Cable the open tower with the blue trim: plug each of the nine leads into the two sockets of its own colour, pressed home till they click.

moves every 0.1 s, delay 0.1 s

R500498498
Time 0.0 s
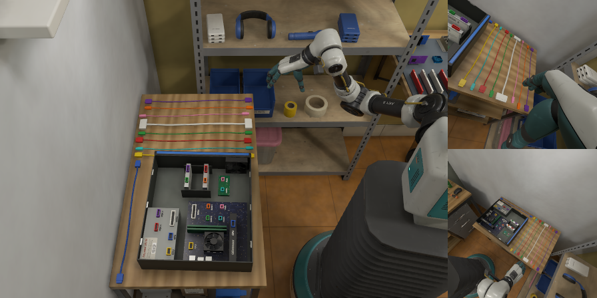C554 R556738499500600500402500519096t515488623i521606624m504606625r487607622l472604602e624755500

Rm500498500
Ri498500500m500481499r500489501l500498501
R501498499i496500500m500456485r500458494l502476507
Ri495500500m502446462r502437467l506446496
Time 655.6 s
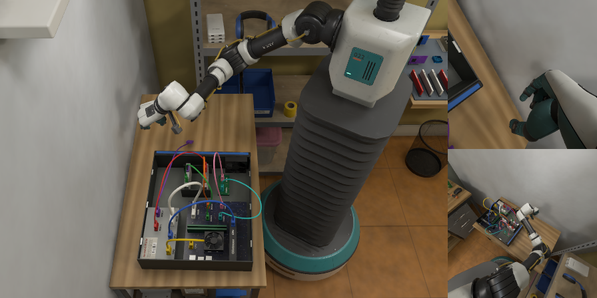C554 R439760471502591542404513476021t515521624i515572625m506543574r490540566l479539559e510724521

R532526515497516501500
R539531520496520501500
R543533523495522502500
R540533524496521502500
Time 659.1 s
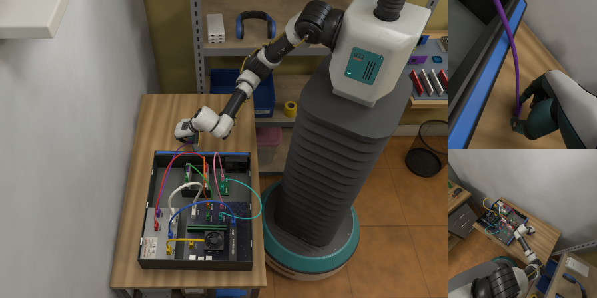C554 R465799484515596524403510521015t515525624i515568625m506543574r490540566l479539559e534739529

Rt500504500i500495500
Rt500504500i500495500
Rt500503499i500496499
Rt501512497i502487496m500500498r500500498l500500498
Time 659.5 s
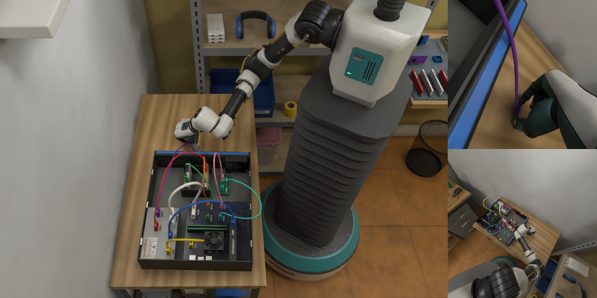C554 R465799484515596524403510521011t515528625i515564626m506543574r490540566l479539559e534739529

Rt502521493i504479492m500500497r500500497
Rt502524492i504477491m500500497r500500497l501500497
Rt502524492i503477491m500500497r500500497
Rm500500497r500500497l501501497
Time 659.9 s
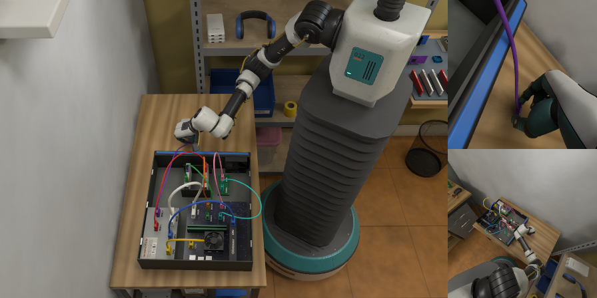C554 R465799484515596524403510521008t515529624i516562625m506543571r490540563l479539557e534739529

Rm500500497r500500497
Rm500500497r500500497l500500498
Rm500500497r500501497l500500498
hold
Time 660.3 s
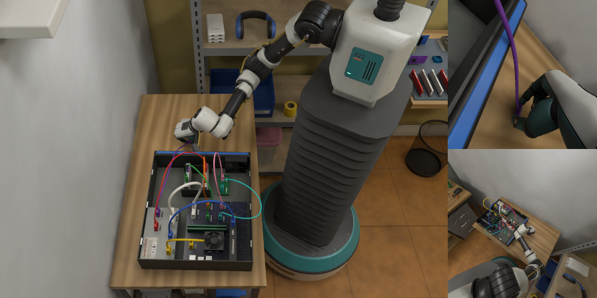C554 R465799484515596524403510521009t515529624i515562625m506544567r490540559l479540554e534739529

Rm500500497r500501498l500501498
R501497499
R500486499500498498500
R499474498500495495500m500501499r499501499l500501499
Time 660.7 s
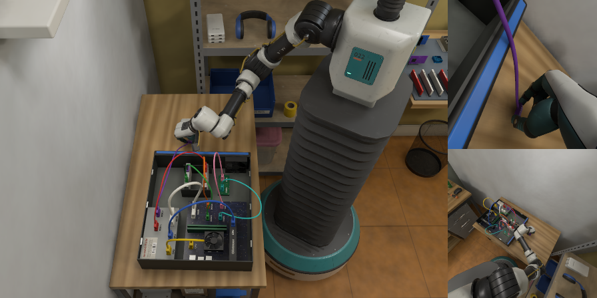C554 R466799484515596524403510521009t515529624i515562625m506544564r490541557l479541552e534739529

R498470497500493492500
R498473495500491490500
R497478493499489488500m500501499r500502499
R497480491498487487500
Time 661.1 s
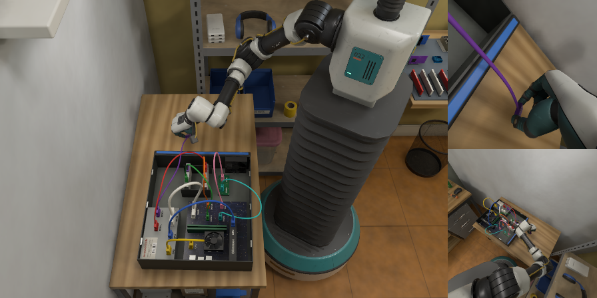C554 R465788483523594526403521510009t515529624i515562625m506545563r490542556l478542551e525730534

R497483491498486486500
R496484490497486486500
R496485489496486487500
R497486488495486488500
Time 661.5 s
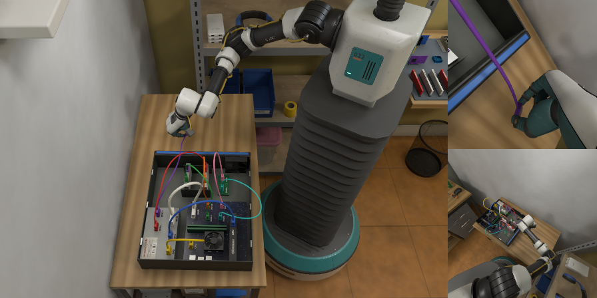C554 R464781479536589529409540490010t515529624i515562625m507545562r490543556l478542551e514719536

R497486488495485489500
R497486487494485490500
R497487487493486492500
R497487487492487493500
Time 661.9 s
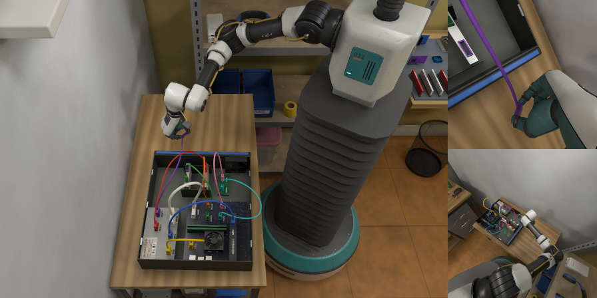C554 R463776475543585530420552468010t515529624i515562625m507545562r490543556l478542551e508712535

R498488487491487494500
R498489486490487494500
R499491486490487495500
R499492486490487496500
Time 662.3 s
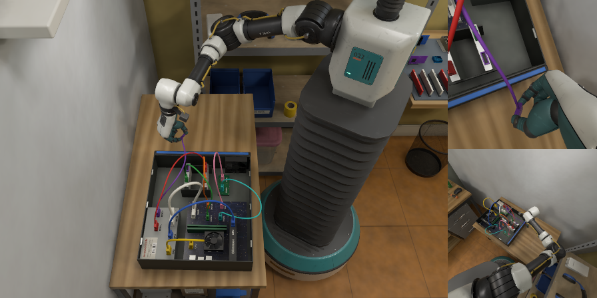C554 R462772469545585528433553448010t515529624i515562625m507545562r490543556l478542551e504707534

R499494485489487497500
R499495485488487497500
R500496485488487497500
R501496484488487498500
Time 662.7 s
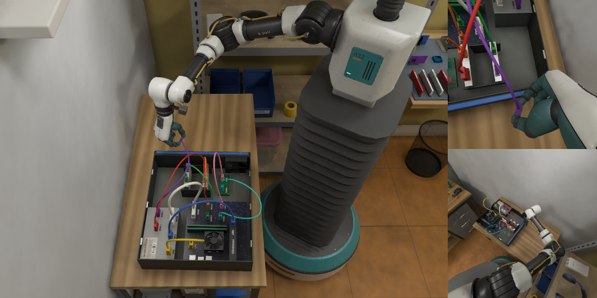C554 R461770463545587523447546428010t515529624i515562625m507545562r490543556l478542551e503706532

R501497483487487498500
R502497483487487498500
R503498483488487498500
R503499483488487499500
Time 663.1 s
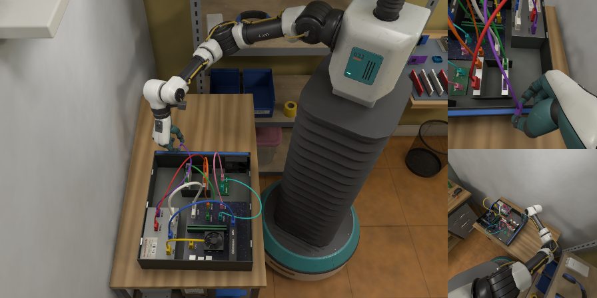C554 R461770456544589515464533413010t515529624i515562625m507545562r490543556l478542551e503709529

R504500483488487499500
R505500483488487499500
R507501483488487500500
R508503484488488500500
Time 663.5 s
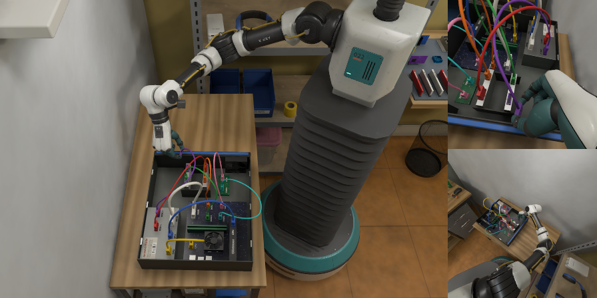C554 R462770449543590508482518403010t515529624i515562625m507545562r490543556l478542551e503714523

R509504486487488501500
R509504488488489501500
R507502493492493501500
R504500497497497500500
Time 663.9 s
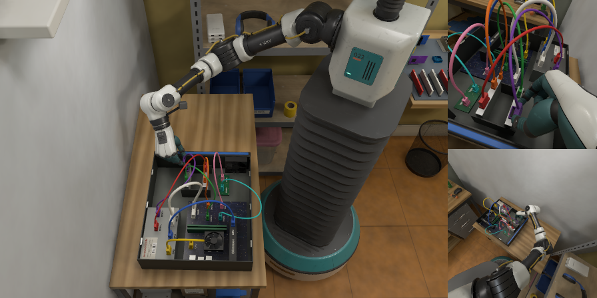C554 R466773443542591500498501400010t515529624i515562625m507545562r490543556l478542551e504718518

hold
hold
R501498500i504476491
hold
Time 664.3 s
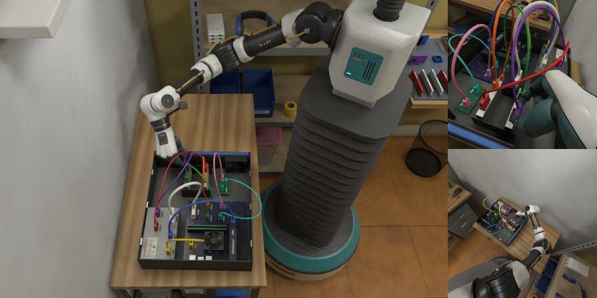C554 R466773443542591499499500400010t515529624i515562625m507545562r490543556l478542551e505718518

hold
R502498501
hold
hold
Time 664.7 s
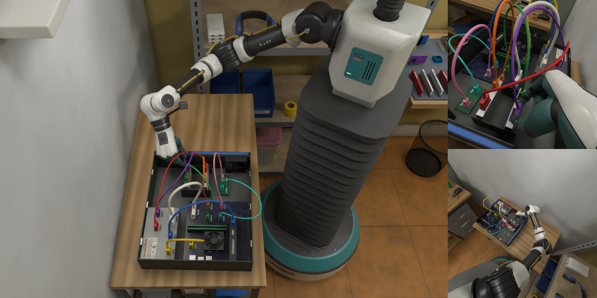C554 R466773443542591499499500400010t515529624i515562625m507545562r490543556l478542551e505718518

hold
R507504497
R512509495499501500500
R511508496t502525491i504475490
hold
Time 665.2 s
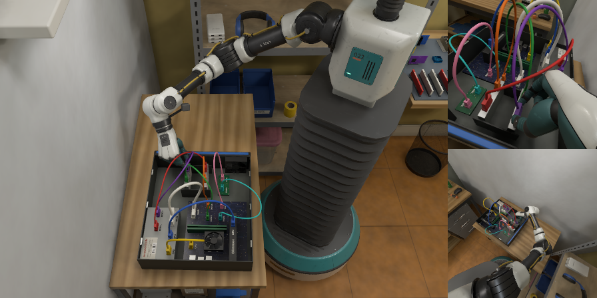C554 R468775442542591499499499400010t515529624i515562625m507545562r490543556l478542551e506720519

hold
Ri490481491
hold
Rt512519494i492480491
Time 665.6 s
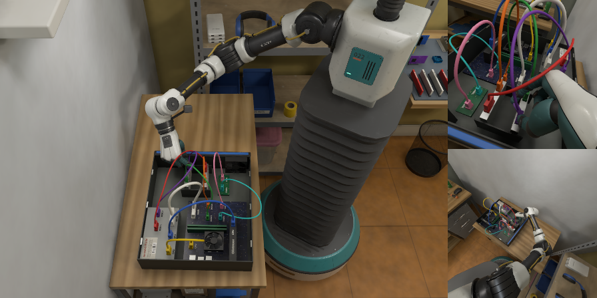C554 R469776442542591498498499400003t506534622i527559625m507545562r490543556l478542551e506720519

R501499500i502475489
R501500500t506523492i505474489
R501502500t502524492
R501503500t500524492i505474489
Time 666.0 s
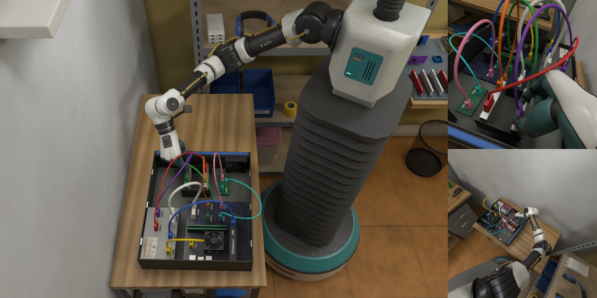C554 R469776442542591498498499400009t513529624i515562625m507545562r490543556l478542551e506720519

R500503500t499524492i505473489
R500504500
R498504500t499525491
R497504501t497525491
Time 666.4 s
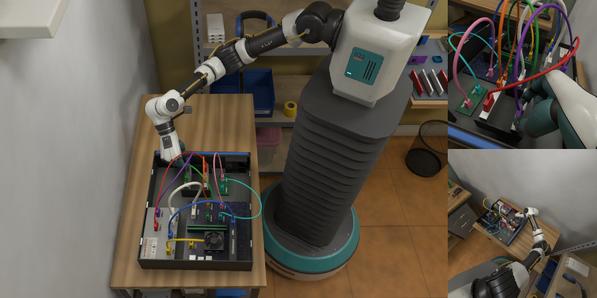C554 R469777442542591498498499400010t511528624i516561625m507545562r490543556l478542551e507721518

R496504501
R496505501
hold
hold
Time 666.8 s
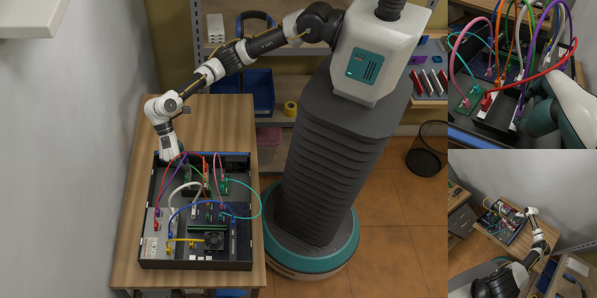C554 R468777441542591498498498400009t510529624i516561625m507545562r490543556l478542551e506721516

hold
R502505502501504500500
R502505502501508500500
R502505503500510501500
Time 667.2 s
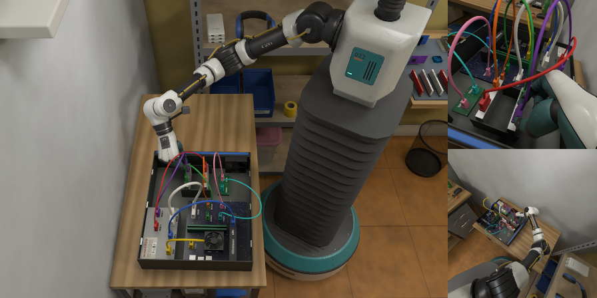C554 R467777441542591497496499400009t509529624i516561625m507545562r490543556l478542551e506721517

R503505503500509501500
R503505502500506500500
hold
hold
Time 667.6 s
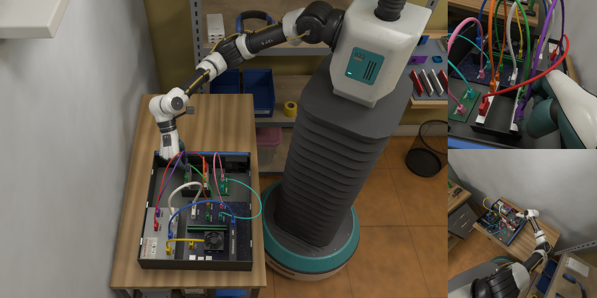C554 R468777442541591492484498401008t506530623i516561625m507545562r490543556l478542551e507719523

R501505501501498500500t502521493i504476490
R501504501501497500500t502519494i503478491
R501503501501496500500t502518495i503480492
R501503502501496500500t503517496i504481493
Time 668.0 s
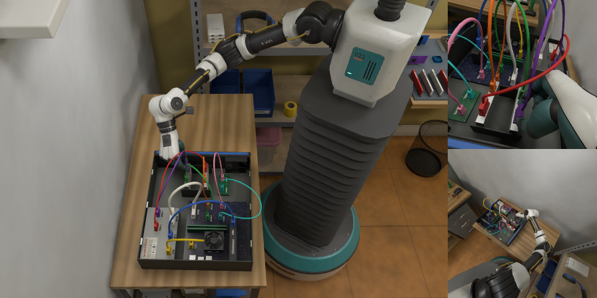C554 R468777441541591492485498401009t506529623i515561625m507545562r490543556l478542551e507719522

Rt502516496i503482494
Rt502516496i503483494
Ri502484494
hold
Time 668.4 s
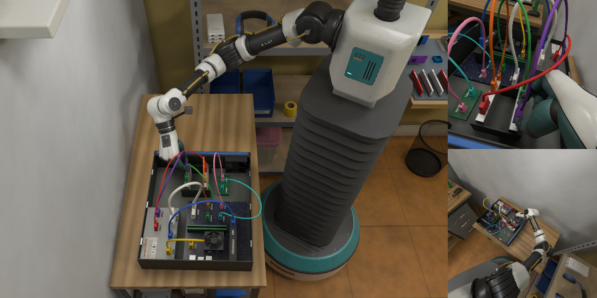C554 R468777442542591494488499401009t507529624i516561625m507545562r490543556l478542551e507720521

Rt501515496
Ri501485495
Rt501515496
R502502501500501500500
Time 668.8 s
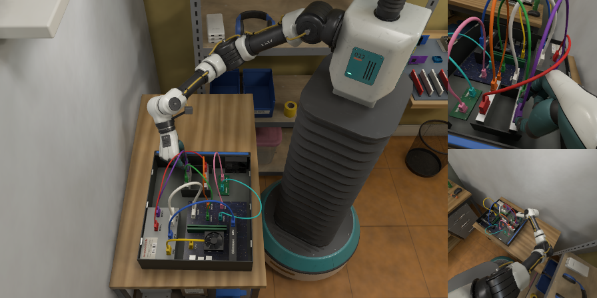C554 R468777442542591494488499401009t508529624i517561625m507545562r490543556l478542551e507720521

R502500502500504500500
R502500503500507500500
R501500503501508500500
R501500502501509501500
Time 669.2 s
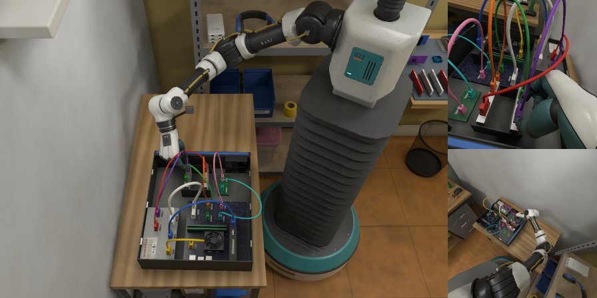C554 R468777442541591491483498401009t507529624i517561625m507545562r490543556l478542551e507718524

R501500502500509501500
R502501502500506500500
R501502501
R501503500
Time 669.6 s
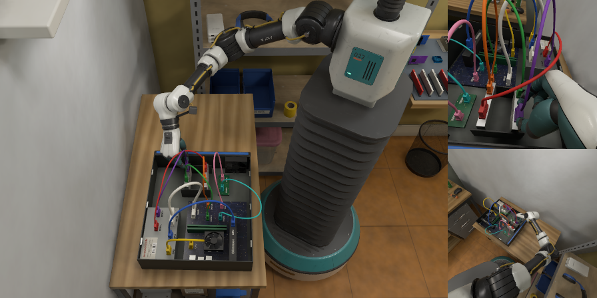C554 R468777442540591487472498404009t506529623i517561625m507545562r490543556l478542551e507715529

R501503500501499500500
R501503500
R501503500500499500500
hold
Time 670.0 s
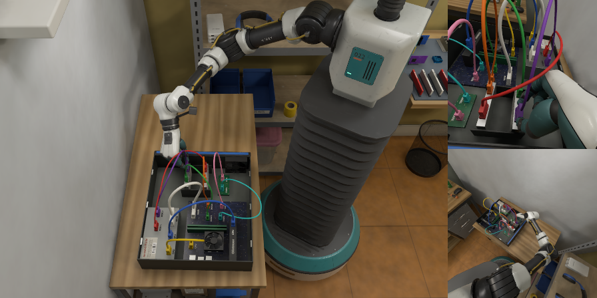C554 R468777442540591488473499404009t506529623i517561625m507545562r490543556l478542551e507716528

hold
R501504500t503518495i502481493m500500501r500500501
R502506500t505528490i504471486r500499501l500500501
R502508500t505534486i505466481
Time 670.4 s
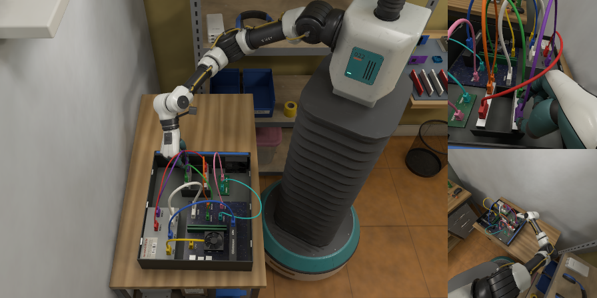C554 R468777442540591487473498404009t506529623i516561625m507545562r490543556l478542551e507716528

R502510500
R502511501i504468483r500501499
R502512501t513535486i504470485l500500499
R502513502
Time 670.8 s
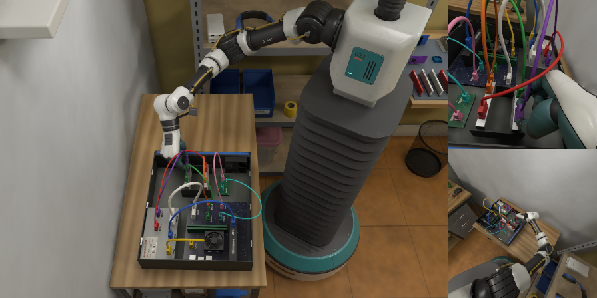C554 R468778442540591487473498404008t505529623i518558624m507545563r490543556l478542552e508718527

R502514502
hold
hold
R503509502501500500500
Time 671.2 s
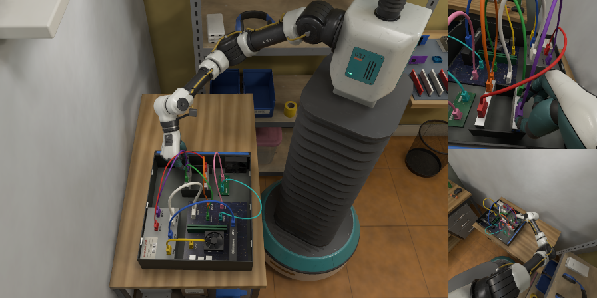C554 R468779442540591487473498404008t508530623i516561625m507545563r490543556l478542551e508719526

hold
hold
hold
R502506502
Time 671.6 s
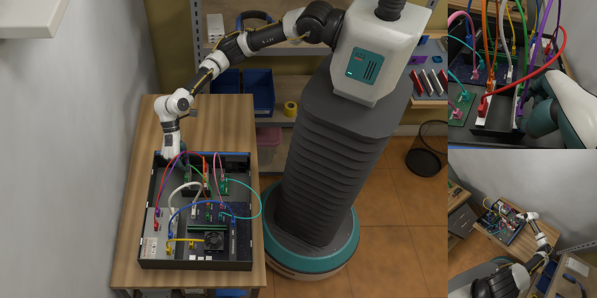C554 R468780442540591487474498404008t508530623i516561625m507545563r490543556l478542551e508719527

R502502502
R502500501
R502498501t508526491i504474489
Rt503509498i501491497
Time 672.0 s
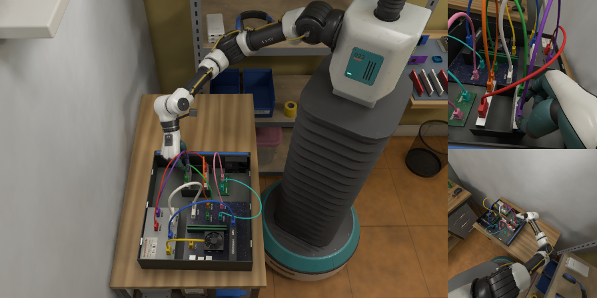C554 R468779442540591488474499404008t507530623i516561625m507545563r490543556l478542551e508718527

Rt500499500i500501500
Rt501497500i500503500
R501499501t501495500i500504500
Rt505492500i500507499m500498503r500498504l501499504
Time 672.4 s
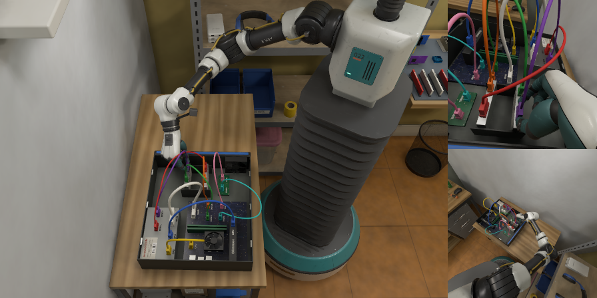C554 R468779442540591488473499404012t507528623i516565626m507545563r490543556l478542551e508717528

Rt505495501i499507499m500500506r500499503l500499503
Rt505498501i499504500m500500506r500498507l501498505
Rt503501501i499500500m500500506r500499504l500500503
R501495499t503501500m500499505r500500504l500500503
